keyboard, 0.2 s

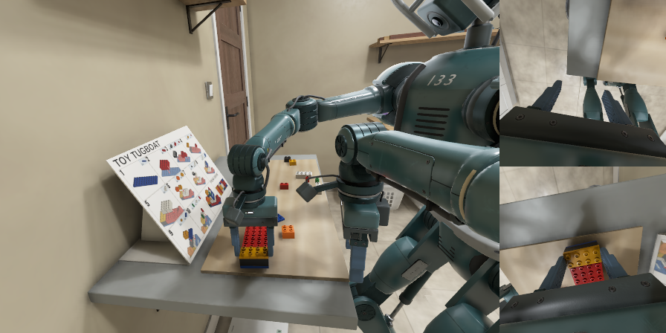R -17 353 464, 0 100 0, -100 0 10, 63. L 163 310 367, 0 100 -1, 28 1 96, 76. Base. Camera 401, -2 32 95, 100 7 0

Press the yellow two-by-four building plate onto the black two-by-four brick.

R> r1 x11
